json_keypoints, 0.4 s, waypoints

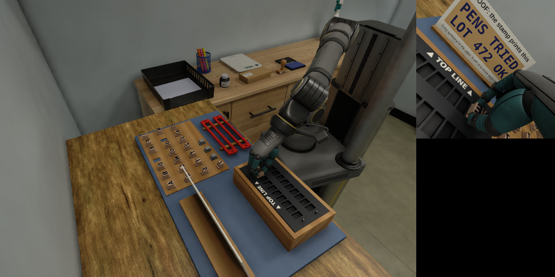R 374 256 96, 4 -1 -100, 98 20 4, 1, tips 17 26 104, 18 51 106, 4 28 69. Base. Camera 601 609 550, -19 -73 -65, -96 27 -1
{"arm": {"points": [368.3, 256.8, 215.4, 363.6, 253.8, 95.1, 383.7, 257.9, 96.0], "thumb": [16.7, 26.4, 104.3], "index": [17.5, 51.1, 105.7], "middle": [4.5, 28.1, 69.1]}, "base": [0.0, 0.0, 0.000]}

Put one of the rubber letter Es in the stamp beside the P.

{"arm": {"points": [368.3, 256.8, 215.4, 353.6, 251.8, 94.7, 393.7, 259.9, 96.4], "thumb": [25.1, 9.7, 102.3], "index": [17.5, 65.6, 104.6], "middle": [4.5, 28.2, 69.1]}, "base": [-0.1, 0.0, 0.000]}
